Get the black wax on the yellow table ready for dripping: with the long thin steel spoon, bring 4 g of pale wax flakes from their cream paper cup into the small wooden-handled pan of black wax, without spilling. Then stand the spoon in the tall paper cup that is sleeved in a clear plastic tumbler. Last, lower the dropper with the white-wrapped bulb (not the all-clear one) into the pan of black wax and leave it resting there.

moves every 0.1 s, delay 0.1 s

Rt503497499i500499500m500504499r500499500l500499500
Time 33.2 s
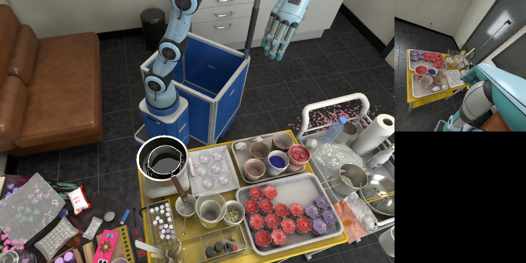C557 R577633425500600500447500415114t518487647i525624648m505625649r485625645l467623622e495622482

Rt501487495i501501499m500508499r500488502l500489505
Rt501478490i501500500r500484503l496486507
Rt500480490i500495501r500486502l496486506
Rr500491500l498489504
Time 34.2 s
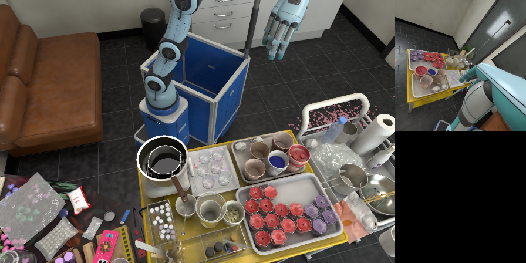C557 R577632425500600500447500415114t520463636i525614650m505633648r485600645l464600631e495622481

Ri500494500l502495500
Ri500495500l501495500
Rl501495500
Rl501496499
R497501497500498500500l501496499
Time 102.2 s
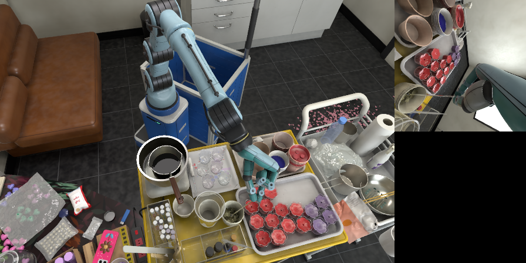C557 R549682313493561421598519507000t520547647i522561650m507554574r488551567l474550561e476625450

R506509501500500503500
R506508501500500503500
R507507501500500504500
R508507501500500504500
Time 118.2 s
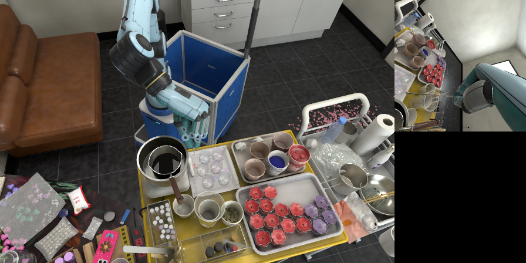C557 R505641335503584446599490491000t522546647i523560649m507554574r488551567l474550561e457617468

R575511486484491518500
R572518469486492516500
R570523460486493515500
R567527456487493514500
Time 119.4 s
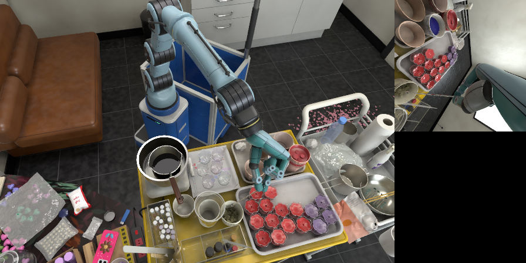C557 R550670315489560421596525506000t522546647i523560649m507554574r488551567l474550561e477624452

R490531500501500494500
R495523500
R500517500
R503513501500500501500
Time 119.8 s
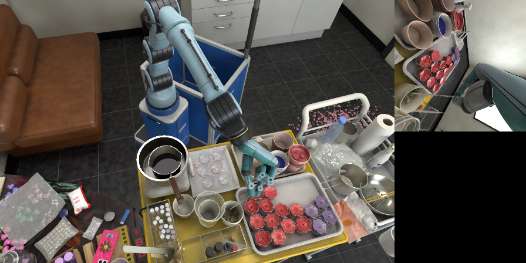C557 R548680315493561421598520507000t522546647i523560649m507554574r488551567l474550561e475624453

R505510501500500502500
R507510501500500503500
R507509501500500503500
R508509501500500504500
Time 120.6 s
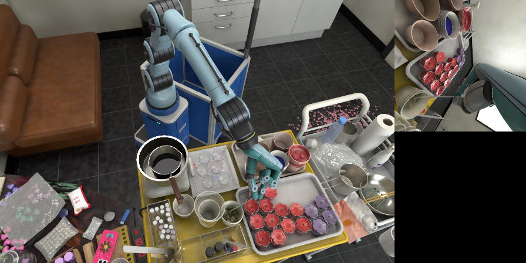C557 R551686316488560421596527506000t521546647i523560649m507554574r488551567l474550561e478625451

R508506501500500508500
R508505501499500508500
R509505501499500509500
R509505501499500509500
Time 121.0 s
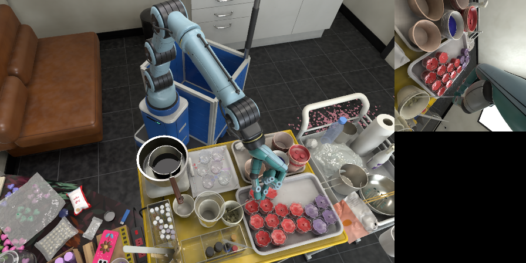C557 R554688316483558420593536506000t521546647i523560649m507554574r488551567l474550561e481626450

R509504501499500510500
R509504501499500510500
R511505501499500510500
R511505501499500511500
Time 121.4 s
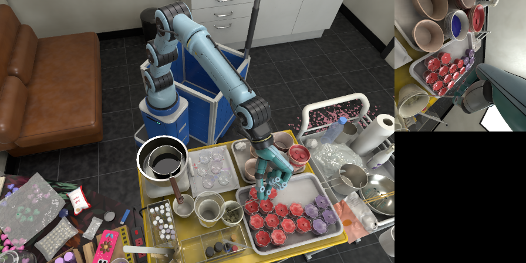C557 R557689316477555420589546506000t521546647i523560649m507554574r488551567l474550561e484628448

R511506502499500511500
R512506502498500512500
R512506501498500512500
R514507502498500514500
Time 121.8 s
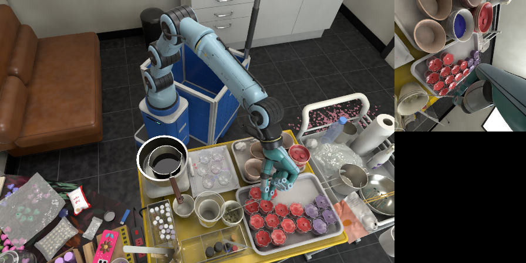C557 R560691317470551419582557506000t522546647i523560649m507554574r488551567l474550561e489630446

R515508501498501517500
R517510502498501520500
R519508502497501522500
R518499502498500520500
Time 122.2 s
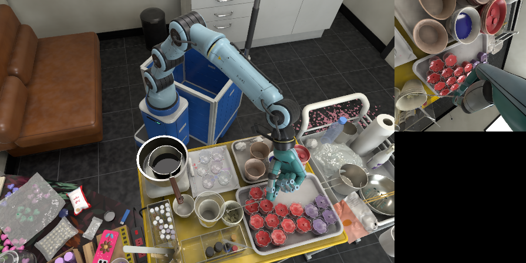C557 R564693317461543418570572504000t522546647i523560649m507554574r488551567l474550561e496634443

R516489502498500516500
R511487502499500510500
hold
R502497501
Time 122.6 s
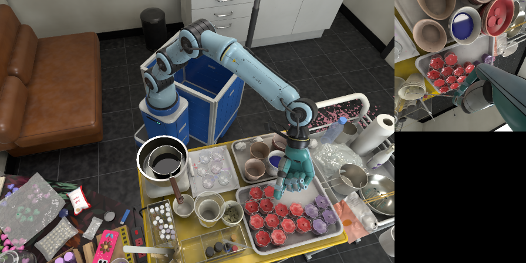C557 R569691318455534417557582503000t522546647i523560649m507554574r488551567l474550561e505639440

hold
hold
hold
hold
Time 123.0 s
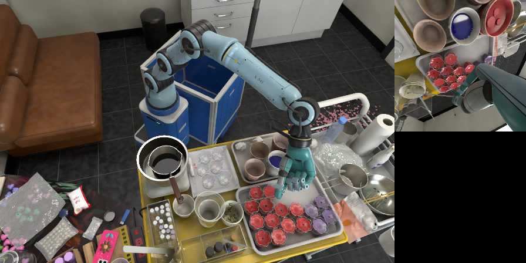C557 R569690318455533417556583503000t522546647i523560649m507554574r488551567l474550561e506640440

R502486495499498501500
R504472491498497502500
R503459494498497501500
R500455503
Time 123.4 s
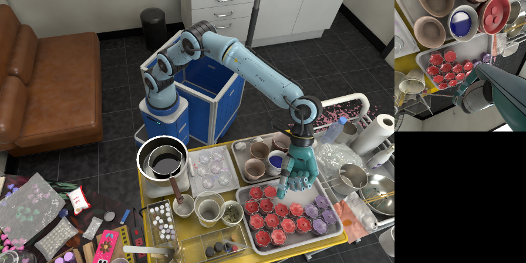C557 R570685316456532416555584503000t522546647i523560649m507554574r488551567l474550561e506640440

R490458517499499499500
R480465530
R470471541500500498500
R464477547
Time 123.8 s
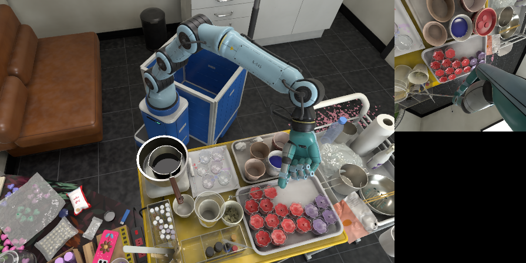C557 R567672322457531415556583503000t522546647i523560649m507554574r488551567l474550561e503637443

R460481550501500497500
R459482551501500497500
R458482552501501497500
R458482549501501497500
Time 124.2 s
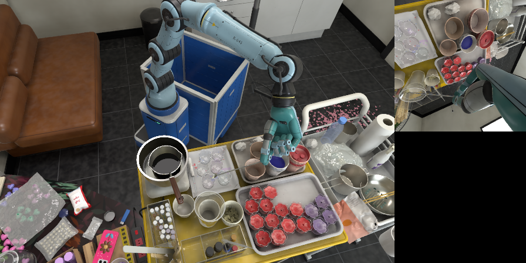C557 R554666338459532415558581503000t522546647i523560649m507554574r488551567l474550561e489625459

R454483541501501496500
R449485531502501494500t502515495
R442487517502500493500
R437488506502500492500
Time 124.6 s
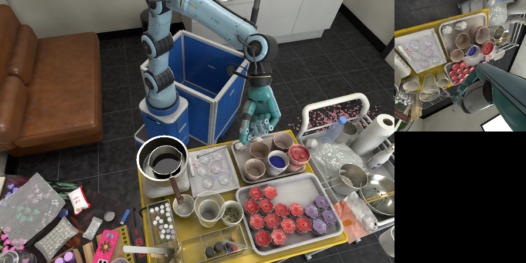C557 R539660350460535415562578503000t521546647i523560649m507554574r488551567l474550561e474618474

R434489498501500491500
R436489496501501491500
R454492497501501493500
R474495498
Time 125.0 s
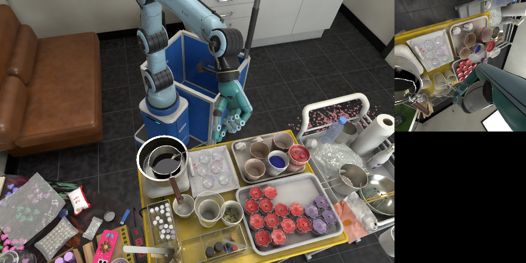C557 R518657350464540416569572504000t521546647i523560649m507554574r488551567l474550561e461615484

hold
R497499500
hold
hold
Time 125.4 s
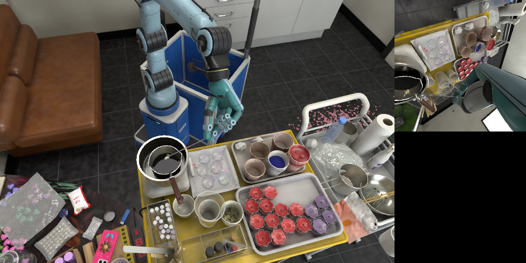C557 R514657350465541416571570504000t521546647i523560649m507554574r488551567l474550561e459615487

hold
hold
R483496500499500488500
R466491501499500475500
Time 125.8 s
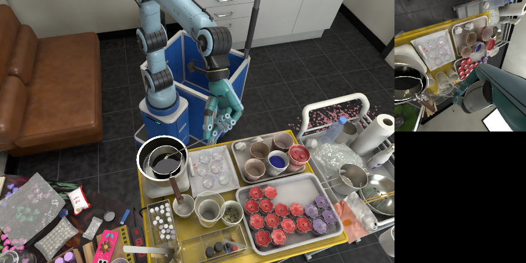C557 R514657350465541416571570504000t521546647i523560649m507554574r488551567l474550561e459615487

R453486502498500467500
R452484502497501465500
R452484502497501465500
R452484503496501465500
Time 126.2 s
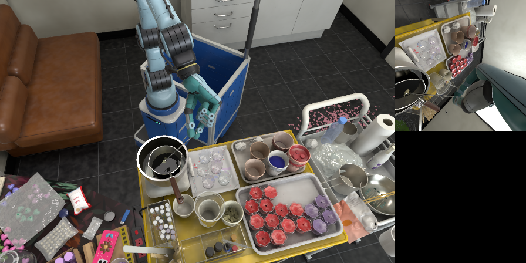C557 R501654350480550416591542504000t521546647i523560649m507554574r488551567l474550561e453615497

R451484503496501465500
R450487504496502465500
R447490503496502463500
R444496504496502461500
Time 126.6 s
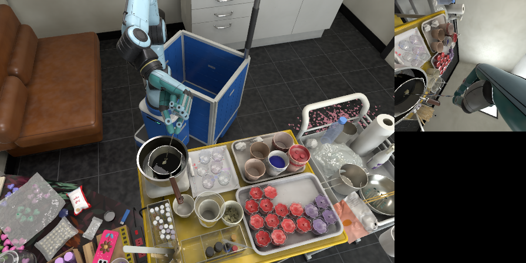C557 R486649352500552414600504502000t521546648i523560649m507554574r488551567l474550561e453616506

R442501504495502460500
R440508504495502459500
R440513504494502458500
R453513504495502467500
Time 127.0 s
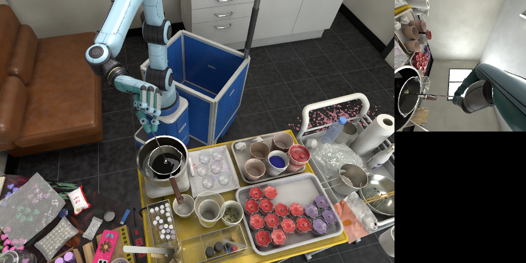C557 R469650353520544412592460501000t521546648i523560649m507554574r488551567l474550561e457616505

R471509502497501480500
hold
R498501500500500497500
R500501500
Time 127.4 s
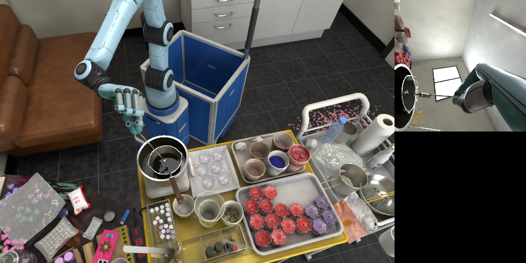C557 R459652354528535411580440502000t521546648i523560649m507554574r488551567l474550561e456617499

hold
hold
hold
hold
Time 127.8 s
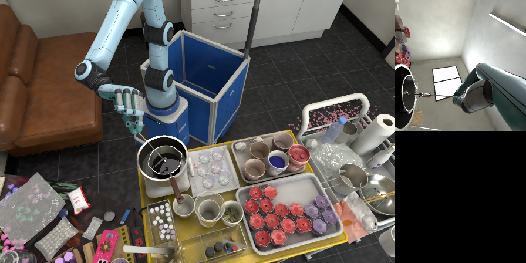C557 R459652354528535411580439501000t521546648i523560649m507554574r488551567l474550561e456617499

hold
hold
hold
R520495504498502513500
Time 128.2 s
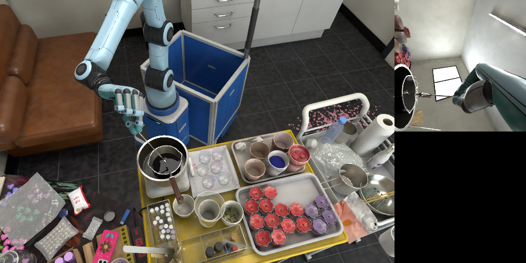C557 R459652354528535411580439501000t521546648i523560649m507554574r488551567l474550561e456617499

R539490507496503526500
R555487510495505536500
R558490510495505540500
R558496511494505540500
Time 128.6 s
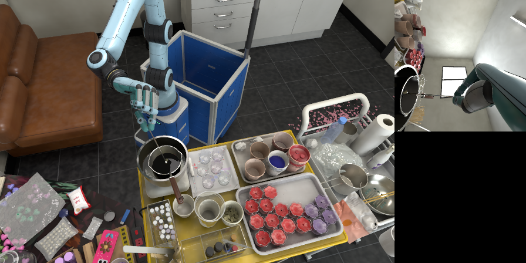C557 R471651355515538409593463500000t521546648i523560649m507554574r488551567l474550561e458617508

R556501510494505539500
R552506509494505536500
R547508507495504532500
R536508505495503525500
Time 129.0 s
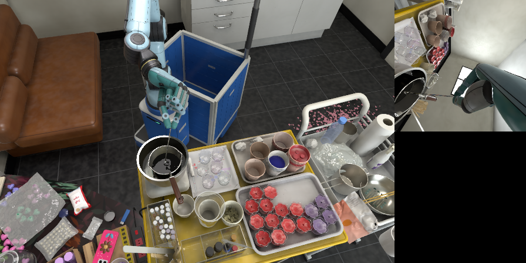C557 R487652358493534406600505495000t521546648i523560649m507554574r488551567l474550561e453618519

R523507503
R512500501498500508500
R505491501
R502493500
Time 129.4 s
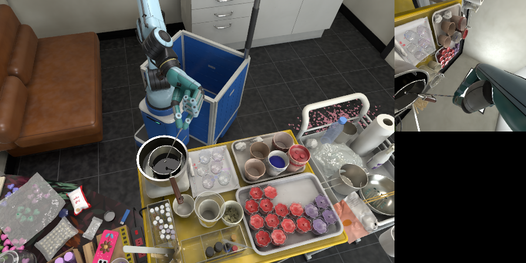C557 R495653359486529405597523492000t521546648i523560649m507554574r488551567l474550561e448618519

R501504500t504515495
hold
R500502500
R500496501
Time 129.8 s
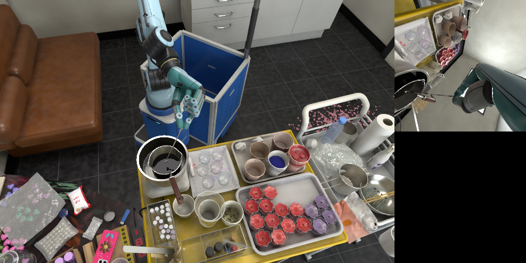C557 R495654359486529405597523493000t522546648i523560649m507554574r488551567l474550561e448618519

hold
hold
hold
R502497499
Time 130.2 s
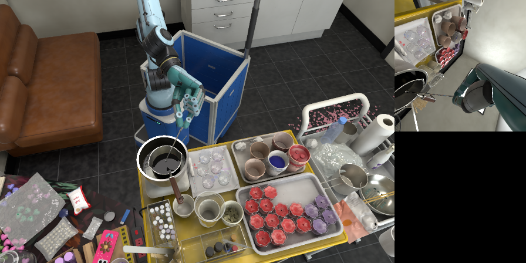C557 R495652359486529405597523493000t522546648i523560649m507554574r488551567l474550561e448618519

R512486495505499500500
R524473491509498501500
R535467488513498502500
R551473488514498503500
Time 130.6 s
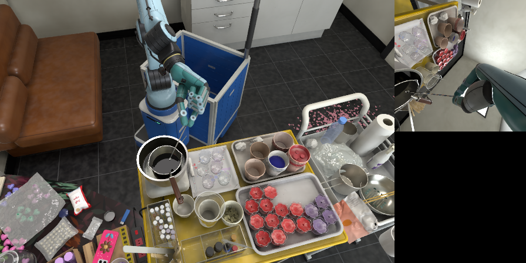C557 R500648357487534407597524496000t522546648i523560649m507554574r488551567l474550561e448617516

R565484488514498503500
R572494482512498502500
R571500472510498502500
R563508456508498501500
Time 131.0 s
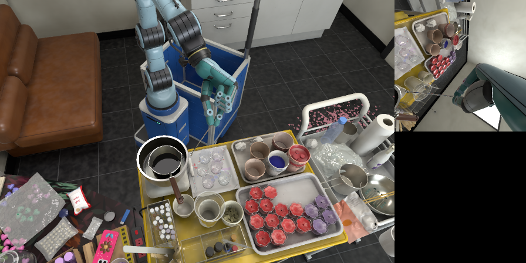C557 R520643353488548413596528502000t522546648i523560649m507554574r488551567l474550561e451615500

R554513442506498501500
R548517433504499500500
R545518430503499500500
R542521432503499500500
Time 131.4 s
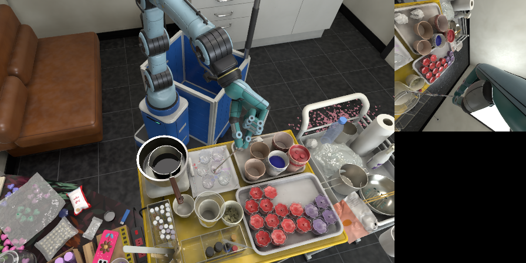C557 R538647335488554417596529505000t522546648i523560649m507554574r488551567l474550561e464616477

R538525437503499500500
R529533449
R519540462
R509546475500499498500
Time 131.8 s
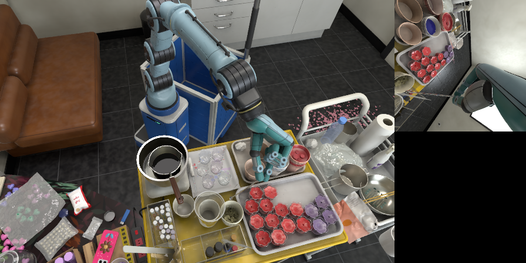C557 R549656315488557419595529507000t522546648i523560649m507554574r488551567l474550561e476623454

R501549484499499497500
R494547490500499495500
R490542495500500494500
R489534497500500493500
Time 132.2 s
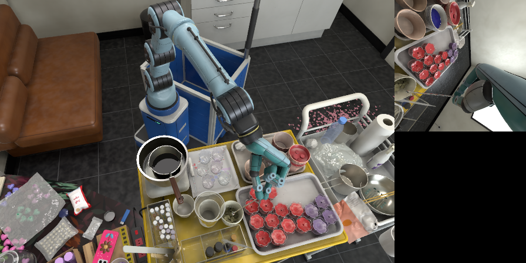C557 R550671310490558419596526507000t522546648i523560649m507554574r488551567l474550561e478626448

R492527499
R496521500
R501516501500500500500
R504512501500500501500
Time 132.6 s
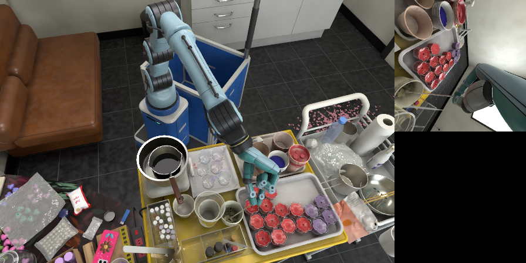C557 R548680309493558419597521507000t522546648i523560649m507554574r488551567l474550561e476626449

R506509501500500502500
R507509501500500503500
R507508501500500504500
R507508501500500504500
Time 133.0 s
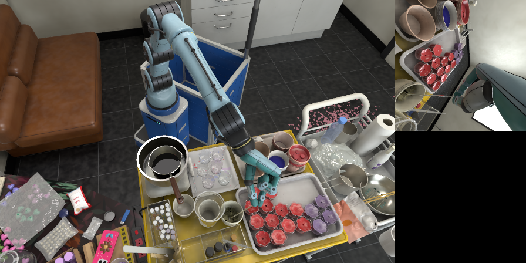C557 R550684310492558419597523507000t522546648i523560649m507554574r488551567l474550561e477626448

R507508501499500505500
R508507501499500506500
R508506501499500507500
R508506501499500508500
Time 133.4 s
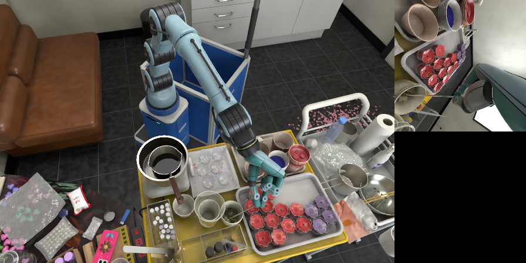C557 R552686310489557419595529507000t522546648i523560649m507554574r488551567l474550561e479627447

R508505501499500508500
R509505501499500509500
R509505501500500509500
R509505501499500509500
